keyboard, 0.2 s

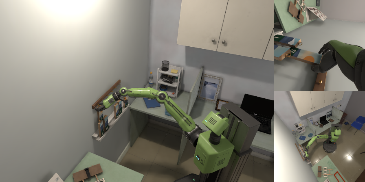R -279 1027 1282, -79 51 33, -38 0 -92, 54, tips 25 20 125, 21 89 125, 4 89 125, -10 38 59. Base. Camera 2050, 0 57 82, 100 -1 0

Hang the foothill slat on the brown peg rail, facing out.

-
